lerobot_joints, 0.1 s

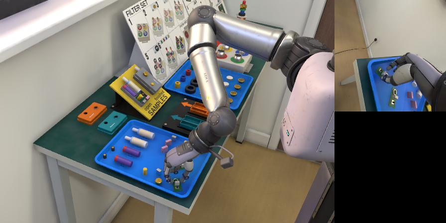R joints 101 27 57 135 -143 -72 111, 364 23 23, 0 0 -100, 97 23 0, 9, tips 13 24 105, 13 54 105, 5 37 62, -8 34 55. Torso joints 729. Base. Camera 378 635 697, 3 -80 -60, -100 -8 6
{"j1.pos": 101.0, "j2.pos": 27.0, "j3.pos": 57.0, "j4.pos": 135.4, "j5.pos": -142.7, "j6.pos": -72.3, "j7.pos": 110.6, "grip.pos": 11, "thumb_x.pos": 12.7, "thumb_y.pos": 23.9, "thumb_z.pos": 104.8, "index_x.pos": 13.1, "index_y.pos": 54.1, "index_z.pos": 104.9, "middle_x.pos": 5.1, "middle_y.pos": 36.7, "middle_z.pos": 62.3, "ring_x.pos": -8.4, "ring_y.pos": 33.6, "ring_z.pos": 55.2, "t1.pos": 728.7, "forward.pos": 0.0, "left.pos": 0.0, "turn_left.pos": 0.0}

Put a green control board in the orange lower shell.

{"j1.pos": 100.3, "j2.pos": 26.8, "j3.pos": 56.5, "j4.pos": 135.0, "j5.pos": -143.6, "j6.pos": -72.2, "j7.pos": 110.9, "grip.pos": 12, "thumb_x.pos": 12.8, "thumb_y.pos": 23.3, "thumb_z.pos": 104.4, "index_x.pos": 13.0, "index_y.pos": 54.5, "index_z.pos": 104.9, "middle_x.pos": 5.5, "middle_y.pos": 36.8, "middle_z.pos": 62.9, "ring_x.pos": -8.4, "ring_y.pos": 33.6, "ring_z.pos": 55.3, "t1.pos": 728.7, "forward.pos": 0.0, "left.pos": 0.0, "turn_left.pos": 0.0}
